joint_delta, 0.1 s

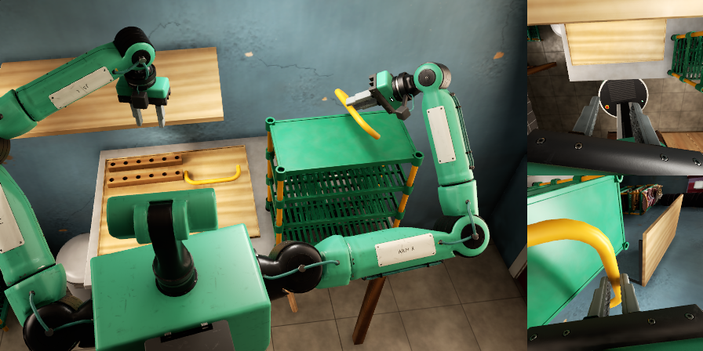R joints 127 96 -87 97 134 -91 -145, 429 -523 513, 44 69 -58, 7 61 79, 14. L joints 127 15 -86 87 -55 104 -124, 480 -13 538, 1 1 -100, -36 -93 -2, 44. Torso joints 648. Base. Camera -465 -33 1363, 64 -18 -75, -27 -96 0

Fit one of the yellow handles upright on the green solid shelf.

R482493499392550467441486 L500500500500500500500500 B500500500
